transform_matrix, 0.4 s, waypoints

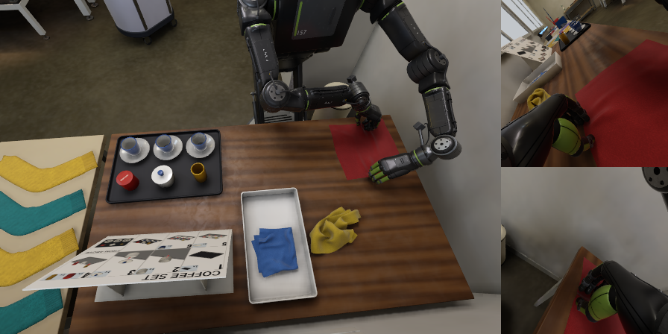R 344 213 14, 0 3 -100, 12 99 3, 12, tips 16 34 123, 21 60 125, 4 63 124, -13 57 122, -28 60 109. L 579 180 16, -1 0 -100, 6 100 0, 25, tips 15 -27 125, 21 -66 126, 4 -67 126, -13 -67 122, -27 -69 109. Base. Camera 850 -374 802, -44 9 -90, 18 98 1
right matrix: -0.993 0.119 0.003 0.344 0.119 0.992 0.028 0.213 0.000 0.029 -1.000 0.014; gripper: 0.012; thumb: 0.016 0.034 0.123; index: 0.021 0.060 0.125; middle: 0.004 0.063 0.124; ring: -0.013 0.057 0.122; little: -0.028 0.060 0.109
left matrix: -0.998 0.058 -0.008 0.579 0.058 0.998 -0.004 0.180 0.008 -0.004 -1.000 0.016; gripper: 0.025; thumb: 0.015 -0.027 0.125; index: 0.021 -0.066 0.126; middle: 0.004 -0.067 0.126; ring: -0.013 -0.067 0.122; little: -0.027 -0.069 0.109
base: 0.000 0.000 0.000

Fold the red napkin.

right matrix: -0.993 0.119 0.003 0.344 0.119 0.992 0.028 0.212 0.000 0.028 -1.000 0.012; gripper: 0.015; thumb: 0.016 0.031 0.124; index: 0.021 0.061 0.126; middle: 0.004 0.062 0.125; little: -0.028 0.059 0.109
left matrix: -0.998 0.058 -0.010 0.578 0.058 0.998 -0.002 0.179 0.009 -0.002 -1.000 0.012; gripper: 0.026; thumb: 0.015 -0.028 0.124; index: 0.021 -0.066 0.125; middle: 0.005 -0.069 0.126; ring: -0.013 -0.065 0.122; little: -0.027 -0.068 0.109
